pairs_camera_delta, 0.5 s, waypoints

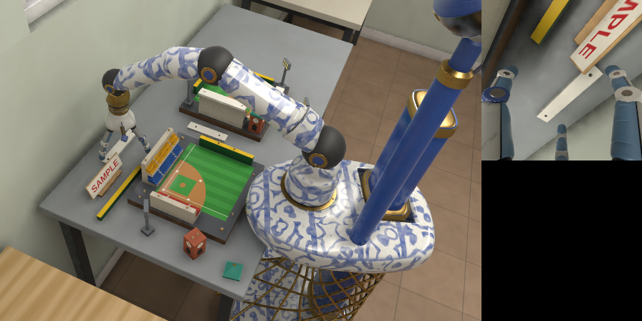R -377 -54 1427, -12 65 75, -97 -23 5, 142, tips 0 -81 147, 70 40 147, -70 41 146. Base. Camera 1934, 12 -66 -74

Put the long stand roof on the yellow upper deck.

position x=-28 y=-20 z=+6 rotation rx=-1.6 ry=+7.1 rz=+7.7 grip=-35 thumb thumb_x=+0 thumb_y=+17 thumb_z=+0 index index_x=-20 index_y=-12 index_z=+0 middle middle_x=+20 middle_y=-12 middle_z=+0 | base forward=+0 left=+0 turn_left=+0.0
